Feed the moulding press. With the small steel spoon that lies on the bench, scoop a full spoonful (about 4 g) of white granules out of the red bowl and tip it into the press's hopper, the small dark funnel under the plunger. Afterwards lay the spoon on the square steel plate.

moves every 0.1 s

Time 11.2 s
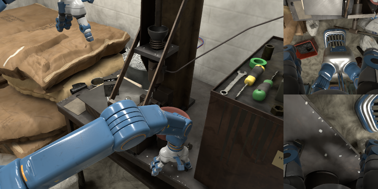C535 R526698407496600499401496487115t500428615i515570617m485570617e487600360 L441578455500600500575500434115t500572616i515429617m485429617e382560421

R492499499500502501500
R493499499500502500500
R493500499500503500500
R492500499
R492500499500502500500
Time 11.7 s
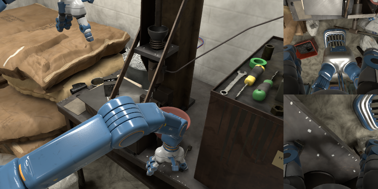C535 R522698407495600499401495491115t500428615i515571617m485570617e485597360 L441578455500600500575500434115t500572616i515429617m485429617e382560421

R493499500500503500500
R493499500500503501500
R493499500
R494500499500502500500
R496500499
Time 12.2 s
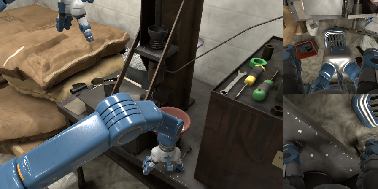C535 R518698407495600500400495496115t500428615i515571617m485570617e484595360 L441578455500600500575500434115t500572616i515429617m485429617e382560421

hold
hold
hold
R502498500501500501500t500505501i500494500m500494500
R504496501501501502500t500511500i500489500m500489500
R505496501501501502500t500512500i500489500m500489500
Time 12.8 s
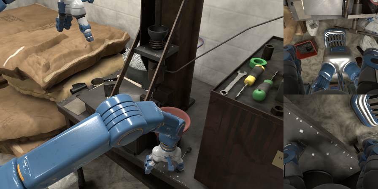C535 R519697407493600501400493497106t500434617i515563618m485563618e485595359 L441578455500600500575500434115t500572616i515429617m485429617e382560421

R505496501502501501500t500510499i500490499m500490499
R505497501502502501500t500510499i500490499m500490499
R505497501502503501500t500511500i500489500m500489500
R504498501501502502500t500511500i500488500m500488500
R503498502501502502500t500512500i500488500m500488500
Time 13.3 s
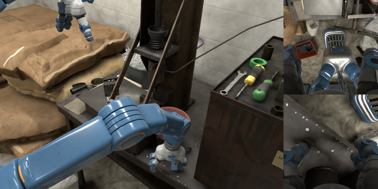C535 R522696408490599504400490500077t500449616i515549618m485548618e486596358 L441578455500600500575500434115t500572616i515429617m485429617e382560421

R503498502501503501500t500511500i500488500m500488500
R503498501501504501500t500511500i500488500m500488500
R503499501501504501500t500512500i500488500m500488500
R503499501501504501500t500512500i500488500m500488500
R503499501501504501500t500513500i500488500m500488500
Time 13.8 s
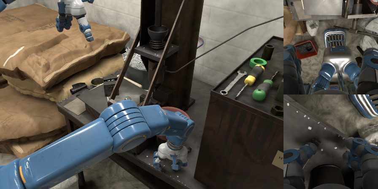C535 R524695409489599506401488507045t500465616i515533618m485533618e487598357 L441578455500600500575500434115t500572616i515429617m485429617e382560421

R503499501501504501500t500513500i500487500m500487500
R503499502501504501500t500513500i500487500m500487500
R503499502501505501500t500505499i500497499m500497499
R503499501501505501500t500508496i500493497m500493497
R504499501500505501500t500505499i500495499m500495499
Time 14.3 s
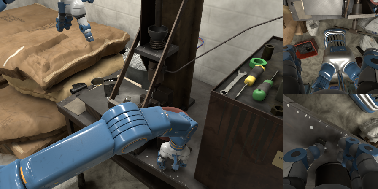C535 R526695409487599509402486516021t500478615i515521617m485521617e487599357 L441578455500600500575500434115t500572616i515429617m485429617e382560421

R504500502500505501500t500505498i500495499m500495499
R503500502500506501500t500509496i500492497m500492497
R503500501500506501500t500499501i500500501m500500501
R503500501500506500500t500500501i500499500m500499500
R503500501500506500500t500503499i500497499m500497499
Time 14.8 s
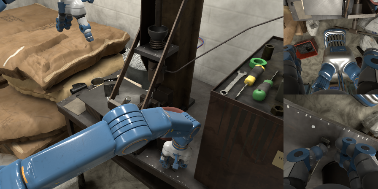C535 R528695410487599510405485527012t500482614i515517616m485517616e488601358 L441578455500600500575500434115t500572616i515429617m485429617e382560421

R502500502500506501500t500498501i500501500m500501500
R502500501500506501500t500503499i500497499m500497499
R503500501500506500500t500497502i500501502m500501502
R503500501499506500500t500500501i500501501m500501501
R502501500499505500500t500503499i500498499m500498499
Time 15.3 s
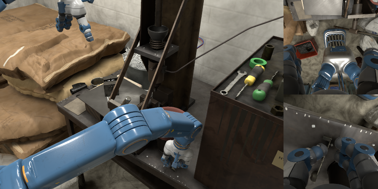C535 R529695411487599511409484538011t500483615i515516617m485516617e488602359 L441578455500600500575500434115t500572616i515429617m485429617e382560421

R502501500499505500500t500499501i500501500m500501500
R502501500499506500500i500501501m500501501
R502501500499506500500
R502501500499505500500t500498501
R502502500499504500500
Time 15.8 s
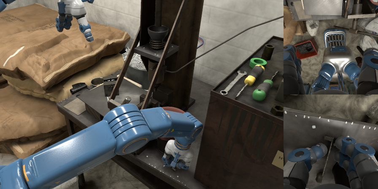C535 R531696411488599510413485547012t500482616i515517617m485517617e488603360 L441578455500600500575500434115t500572616i515429617m485429617e382560421

R503502499499504500500
R503502499498504500500
R502502499498503500500
R502502499
R502502498499501501500
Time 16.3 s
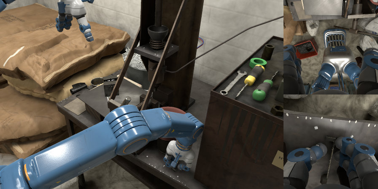C535 R532697411488599508416486552013t500482616i515517618m485517618e488605362 L441578455500600500575500434115t500572616i515429617m485429617e382560421

R501502499
R501501500499500500500
R500501500
hold
hold
R498501500500502499500t500500501i500499500m500499500
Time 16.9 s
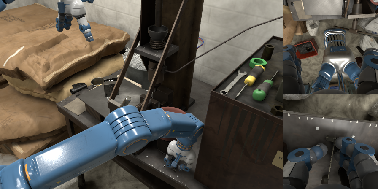C535 R532698411488599507416486552012t500482615i515517618m485517618e488606362 L441578455500600500575500434115t500572616i515429617m485429617e382560421

R497501500499504498500t500502499i500497499m500497499
R496503500498504498500t500506497i500494497m500494497
R497504500498503498500t500510494i500490495m500491495
R498503500500502499500i500492496
Rt500505497i500495497
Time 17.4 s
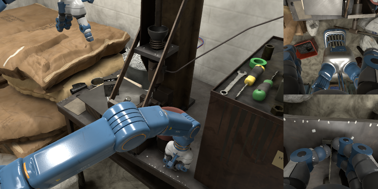C535 R531699411492600506419490558000t500489612i515511615m485511615e487604364 L441578455500600500575500434115t500572616i515429617m485429617e382560421

Rt500501500i500498499m500497499
hold
R500499500499500500500m500498499
R500498498498500501500
R498496496497500502500m500498499
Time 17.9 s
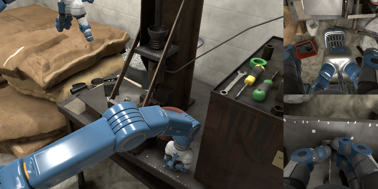C535 R531698411491600504419490558000t500489612i515511615m485511615e487604364 L441578455500600500575500434115t500572616i515429617m485429617e382560421

R494497491497501502500
R490498487498503501500e496487497
R488499485500504502500i500499500
R488499486503505504500
R490499487505506507500m500499500
